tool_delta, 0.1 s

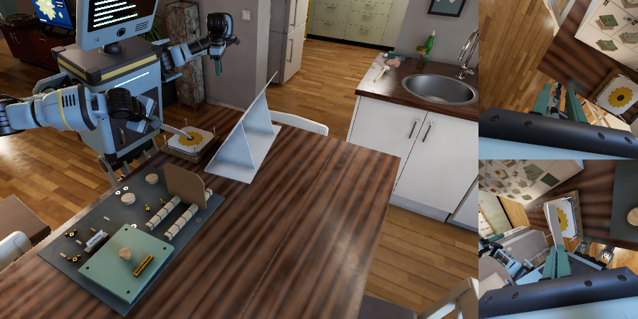R -286 569 915, 27 71 65, -34 70 -62, 1. L -94 563 1337, 1 100 -1, -17 -1 -99, 29. Base. Camera 780, 0 63 78, 100 0 0

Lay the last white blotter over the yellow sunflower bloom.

R504482550520504496499 L500500500 B500500500
